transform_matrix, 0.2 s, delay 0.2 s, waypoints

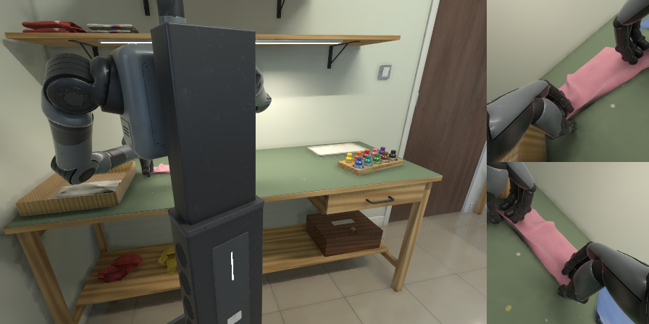R 540 -183 18, 3 -1 -100, 98 -21 4, 20, tips 17 26 124, 25 62 125, 6 63 125, -14 63 121. L 612 -15 17, 0 -1 -100, -90 43 -1, 14, tips 17 -31 123, 25 -63 124, 6 -61 124, -14 -63 121. Base. Camera -572 245 489, 76 -54 -36, -59 -81 -2
right matrix: 0.211 0.977 0.035 0.540 0.977 -0.211 -0.013 -0.183 -0.006 0.037 -0.999 0.018; gripper: 0.020; thumb: 0.017 0.026 0.124; index: 0.025 0.062 0.125; middle: 0.006 0.063 0.125; ring: -0.014 0.063 0.121
left matrix: -0.433 -0.901 -0.001 0.612 -0.901 0.433 -0.014 -0.015 0.013 -0.005 -1.000 0.017; gripper: 0.014; thumb: 0.017 -0.031 0.123; index: 0.025 -0.063 0.124; middle: 0.006 -0.061 0.124; ring: -0.014 -0.063 0.121
base: 0.000 0.000 0.000

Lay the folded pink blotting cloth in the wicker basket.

right matrix: 0.214 0.976 0.024 0.543 0.977 -0.214 -0.014 -0.185 -0.008 0.026 -1.000 0.015; gripper: 0.001; thumb: 0.017 0.037 0.124; index: 0.024 0.053 0.125; middle: 0.006 0.055 0.125; ring: -0.014 0.055 0.121
left matrix: -0.432 -0.902 -0.005 0.618 -0.902 0.432 -0.012 -0.017 0.013 -0.001 -1.000 0.015; gripper: 0.002; thumb: 0.017 -0.038 0.123; index: 0.025 -0.056 0.124; middle: 0.006 -0.054 0.124; ring: -0.014 -0.056 0.121
